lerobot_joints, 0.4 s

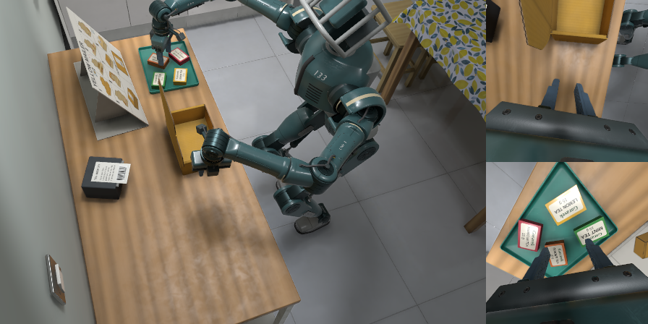R joints 105 51 -105 71 -80 90 -126, 547 -380 894, 1 1 -100, 58 81 1, 68. L joints 101 40 -84 71 -77 96 -65, 561 231 975, 4 -21 -98, -99 14 -7, 30. Torso joints 272. Base. Camera 770 920 2120, -24 -50 -83, -94 34 6
{"right_j1.pos": 105.2, "right_j2.pos": 50.9, "right_j3.pos": -105.0, "right_j4.pos": 70.6, "right_j5.pos": -79.8, "right_j6.pos": 89.6, "right_j7.pos": -126.0, "right_grip.pos": 62, "left_j1.pos": 101.2, "left_j2.pos": 39.7, "left_j3.pos": -84.1, "left_j4.pos": 70.6, "left_j5.pos": -76.9, "left_j6.pos": 96.4, "left_j7.pos": -64.7, "left_grip.pos": 27, "t1.pos": 272.3, "forward.pos": 0.0, "left.pos": 0.0, "turn_left.pos": 0.0}

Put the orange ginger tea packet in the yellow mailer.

{"right_j1.pos": 102.8, "right_j2.pos": 50.7, "right_j3.pos": -104.8, "right_j4.pos": 58.7, "right_j5.pos": -80.5, "right_j6.pos": 89.7, "right_j7.pos": -133.1, "right_grip.pos": 62, "left_j1.pos": 101.2, "left_j2.pos": 40.9, "left_j3.pos": -83.3, "left_j4.pos": 68.8, "left_j5.pos": -75.0, "left_j6.pos": 96.9, "left_j7.pos": -59.5, "left_grip.pos": 27, "t1.pos": 272.4, "forward.pos": 0.0, "left.pos": 0.2, "turn_left.pos": 0.0}
